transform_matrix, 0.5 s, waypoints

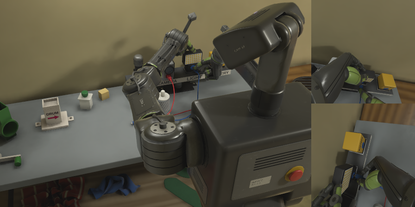R 667 -126 105, 57 63 -53, 4 -67 -74, 3, tips 17 31 124, 16 53 126, 7 45 65, -10 42 57, -22 41 52. L 712 -107 181, 19 -72 -67, -93 -35 10, 0, tips 15 -36 124, 16 -58 125, 6 -44 74, -10 -40 66, -22 -39 60. Base. Camera -517 400 926, 76 -22 -61, -28 -96 0
right matrix: 0.822 0.040 0.569 0.667 -0.401 -0.668 0.627 -0.126 0.405 -0.743 -0.533 0.105; gripper: 0.003; thumb: 0.017 0.031 0.124; index: 0.016 0.053 0.126; middle: 0.007 0.045 0.065; ring: -0.010 0.042 0.057; little: -0.022 0.041 0.052
left matrix: 0.309 -0.931 0.194 0.712 -0.604 -0.349 -0.716 -0.107 0.735 0.104 -0.670 0.181; gripper: 0.000; thumb: 0.015 -0.036 0.124; index: 0.016 -0.058 0.125; middle: 0.006 -0.044 0.074; ring: -0.010 -0.040 0.066; little: -0.022 -0.039 0.060
base: 0.000 0.000 0.000

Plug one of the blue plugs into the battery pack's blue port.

right matrix: 0.817 0.048 0.575 0.676 -0.402 -0.667 0.627 -0.124 0.414 -0.743 -0.526 0.104; gripper: 0.000; thumb: 0.019 0.042 0.122; index: 0.018 0.043 0.122; middle: 0.007 0.045 0.064; little: -0.021 0.042 0.051
left matrix: 0.332 -0.927 0.175 0.710 -0.615 -0.354 -0.704 -0.105 0.715 0.126 -0.688 0.164; gripper: 0.006; thumb: 0.015 -0.035 0.124; index: 0.012 -0.068 0.127; little: -0.021 -0.039 0.060
